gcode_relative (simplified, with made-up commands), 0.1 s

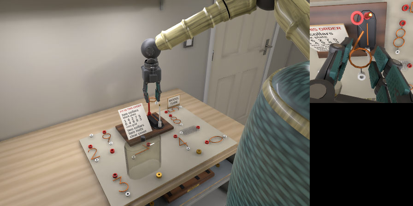R 727 116 195, 1 1 -100, -13 -99 -1, 41. Base. Camera -105 398 648, 82 -29 -49, -34 -94 -2

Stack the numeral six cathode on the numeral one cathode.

G91 G1 X0.7 Y-1.9 Z-0.7 A0.0 B0.0 C0.0 S35.0
